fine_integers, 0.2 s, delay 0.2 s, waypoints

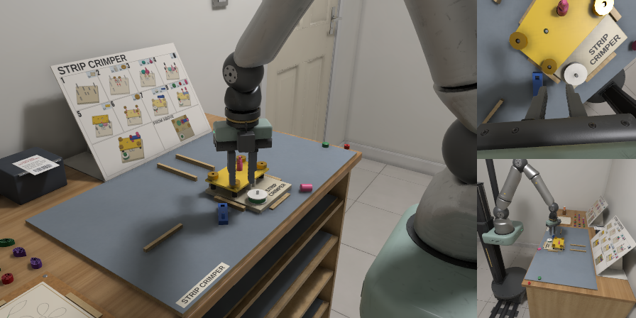R 448 42 86, 0 0 -100, -69 -72 0, 29. Base. Camera 23 670 486, 51 -74 -43, -82 -57 1
44776,4195,8604,29104,-11718,-24,2888,0,0,0

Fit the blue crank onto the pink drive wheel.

46692,7735,6004,28369,-13528,12,2888,-3,-35,-1
